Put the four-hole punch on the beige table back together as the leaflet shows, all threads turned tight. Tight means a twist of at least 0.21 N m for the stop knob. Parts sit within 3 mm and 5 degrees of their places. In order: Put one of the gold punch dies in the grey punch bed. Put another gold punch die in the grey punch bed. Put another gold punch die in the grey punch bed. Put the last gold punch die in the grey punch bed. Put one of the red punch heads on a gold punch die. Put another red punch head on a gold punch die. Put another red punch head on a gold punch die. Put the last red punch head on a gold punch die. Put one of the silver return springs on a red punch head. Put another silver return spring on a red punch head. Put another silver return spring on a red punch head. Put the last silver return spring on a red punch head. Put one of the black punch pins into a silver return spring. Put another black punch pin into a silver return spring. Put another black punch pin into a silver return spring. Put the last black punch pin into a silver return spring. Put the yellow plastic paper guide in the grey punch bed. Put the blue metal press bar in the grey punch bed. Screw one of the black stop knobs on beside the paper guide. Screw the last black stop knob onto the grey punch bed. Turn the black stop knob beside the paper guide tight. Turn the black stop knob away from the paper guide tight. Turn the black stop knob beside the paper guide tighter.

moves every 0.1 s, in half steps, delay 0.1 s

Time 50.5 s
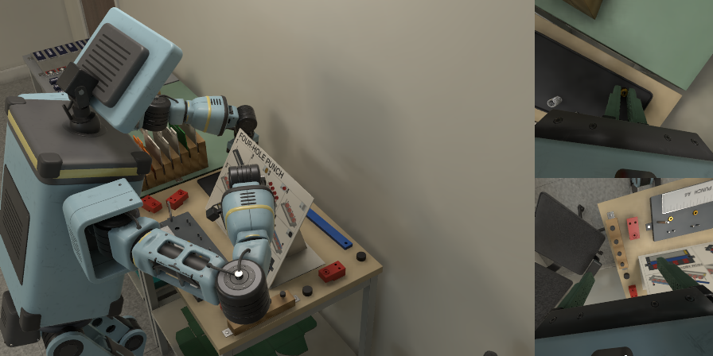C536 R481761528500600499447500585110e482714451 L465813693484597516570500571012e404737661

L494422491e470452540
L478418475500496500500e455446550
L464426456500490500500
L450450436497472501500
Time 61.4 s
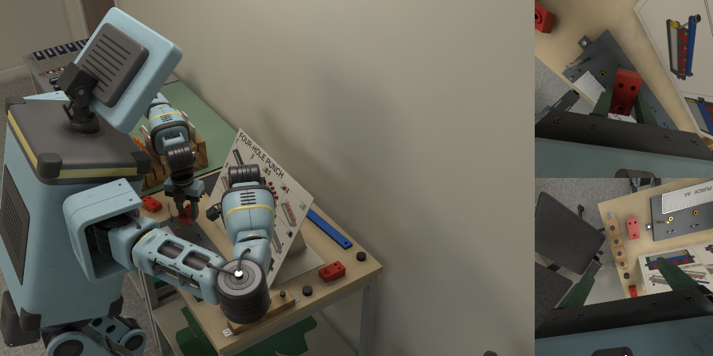C536 R481761528500600499447501585110e482714451 L430798606501600502594500466035e395725672

L511490471500574500500e530484479
L508500479500570500500e522490483
L509518478500552500500e522504481
L510536473500528500500e523520474
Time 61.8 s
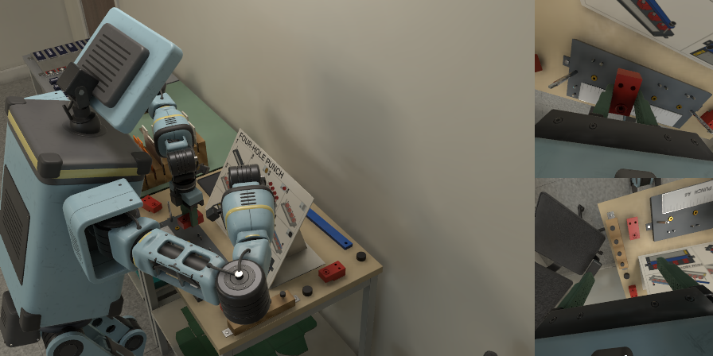C536 R481761528500600499447500585110e482714451 L432797600500600502562501421035e401723667

L506540483500510500500e516524482
L503530495
L500514500
L500500500
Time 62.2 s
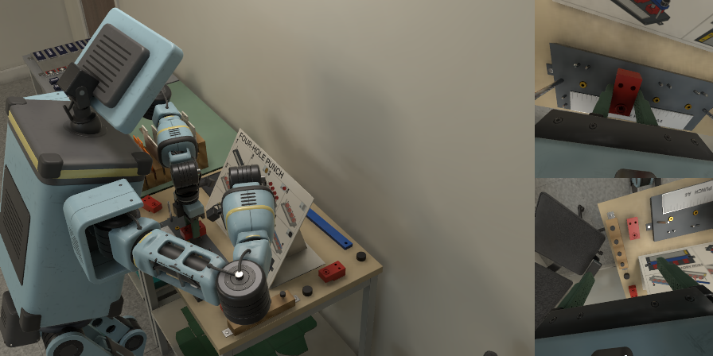C536 R481761528500600499447500585110e482714451 L433805596500600502551501414035e405727664

L498498499
hold
L500498500500502500500
hold
hold
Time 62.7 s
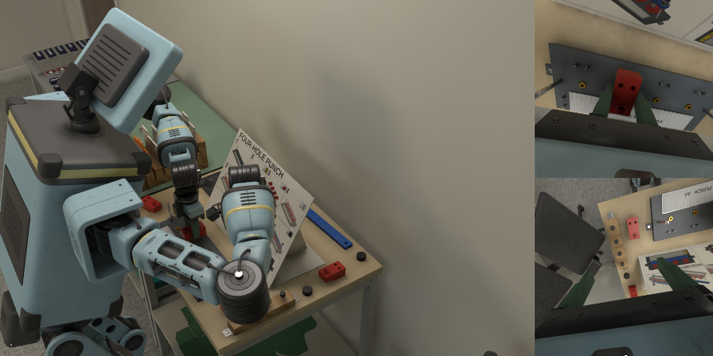C536 R481761528500600500447500585110e482714451 L433805596501600502551501414035e405728664

L499502502499500502500
L499508502
L497512501
L500514500
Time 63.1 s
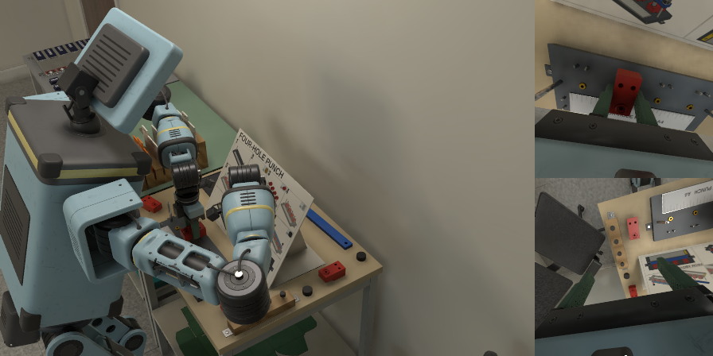C536 R481761528500600499447500585110e482714451 L433806596500600501550501414035e405728664

L500516500
L500518500
L500510500
hold
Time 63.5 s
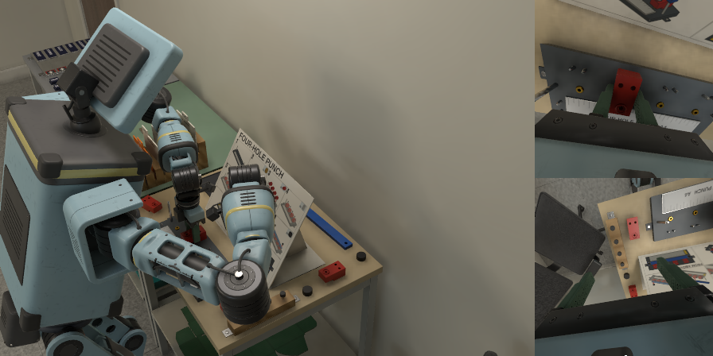C536 R481761528500600499447500585110e482714451 L433810596500600501550501414035e404731663

hold
L500502500497500501510
L500502500498500499508
L500502500500500500500
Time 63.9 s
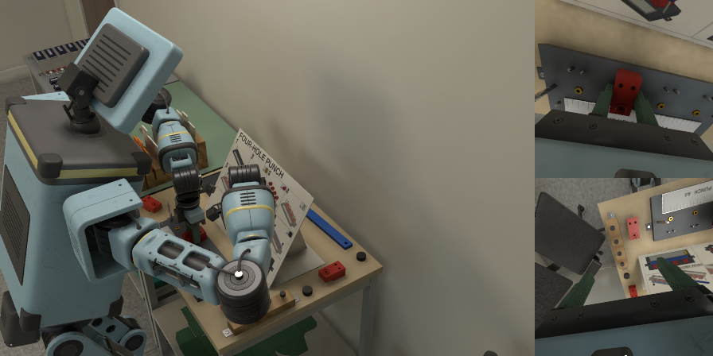C536 R481761528500600500447500585110e482714451 L433811596499600501550501414043e404731663

L500500500
hold
hold
L500488500
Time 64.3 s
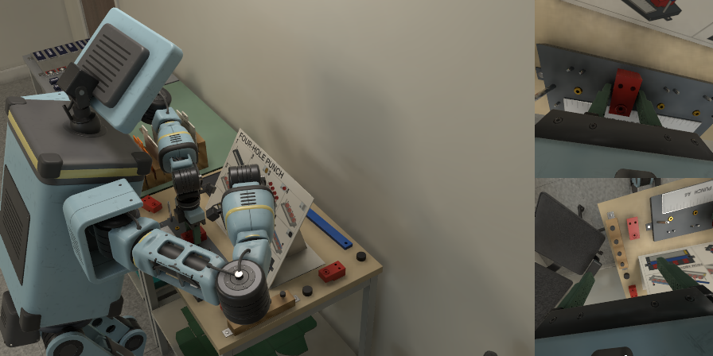C536 R481761528500600499447500585110e482714451 L433811596499600500550501414044e404731663

L500472500
L499448502
L494430506500498500500
L483426520500492500500
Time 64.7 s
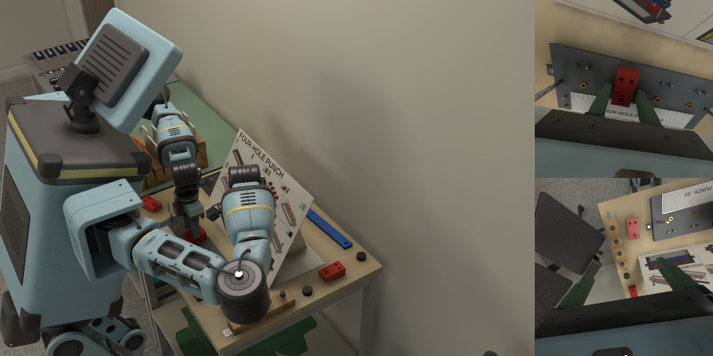C536 R481761528500600499447500585110e482714451 L433803596500600501551501414044e404728664

L469434535500480500505
L464456539500458500500e456470536
L465476537500438500500
L460488546502428501500
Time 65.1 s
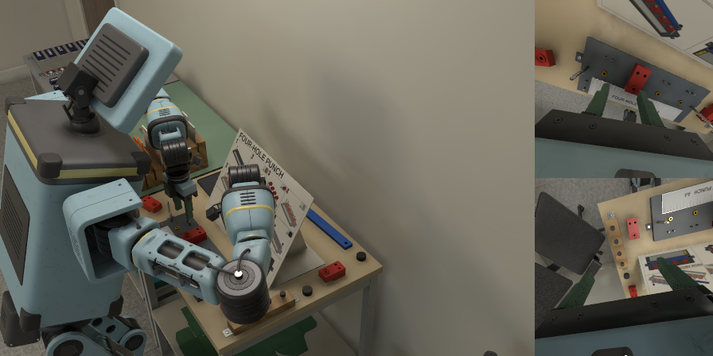C536 R481761528500600500447500585110e482714451 L427791603500600500569500428049e397720672

L450492554501426503500
L446492560500426500500
L445492562500426500500
L452492565502426501500e407492536
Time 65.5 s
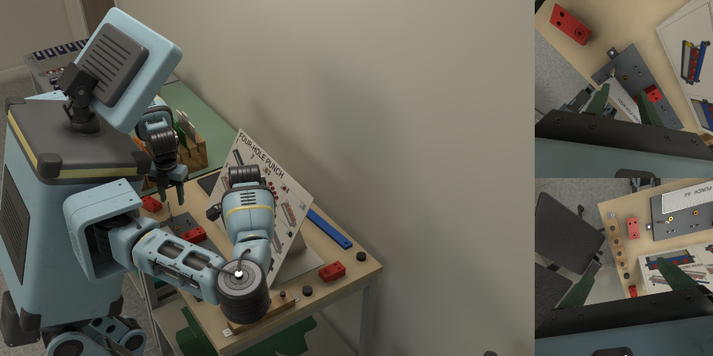C536 R481761528500600500447500585110e482714451 L416789615501600500597499475049e382720681

L460492567502428501500e408488527
L467490571500428500500
L469492572500428500500
L469496565501426503500
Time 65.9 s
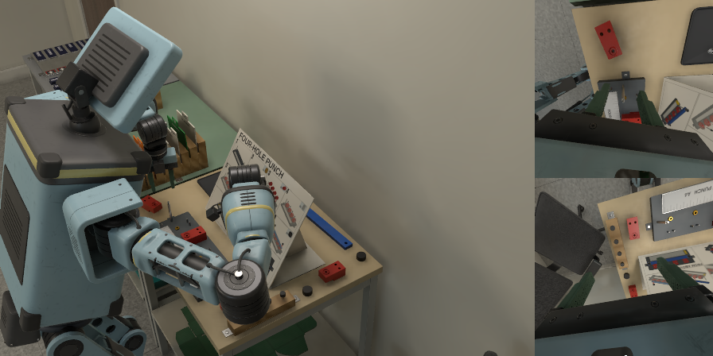C536 R481761528500600500447500585110e482714451 L409787628501600501597499522049e360718687

L468502555501430503500
L461518547500444500500
L453538537500460500500
L451560514502480501500
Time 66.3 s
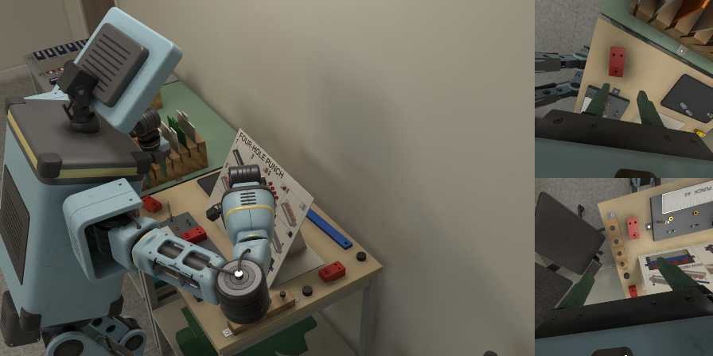C536 R481761528500600500447500585110e482714451 L400789642500600500572500569049e342719688

L458570492
L474556489
L492536495500500500500e504508500
L500518500
